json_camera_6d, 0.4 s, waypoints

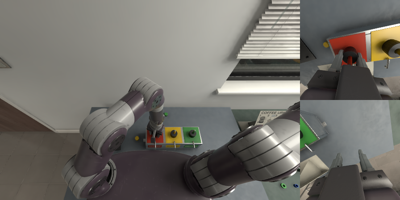R 438 296 709, 1 57 82, 96 23 -16, 52. L 32 218 841, -1 58 81, 92 32 -21, 43. Base. Head 0 55. Camera 1734, 0 -57 -82
{"right": {"position": [0.438, 0.296, 0.709], "rotation": [0.278, -0.791, 0.545, 0.961, 0.225, -0.163], "gripper": 0.052}, "left": {"position": [0.032, 0.218, 0.841], "rotation": [0.381, -0.751, 0.540, 0.925, 0.315, -0.214], "gripper": 0.043}, "base": [0.000, 0.000, 0.000], "head": [0.001, 0.959]}

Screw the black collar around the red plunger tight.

{"right": {"position": [0.439, 0.296, 0.709], "rotation": [0.266, -0.796, 0.544, 0.964, 0.217, -0.155], "gripper": 0.052}, "left": {"position": [0.036, 0.217, 0.842], "rotation": [0.875, -0.389, 0.288, 0.484, 0.713, -0.508], "gripper": 0.039}, "base": [0.000, 0.000, 0.000], "head": [0.004, 0.960]}
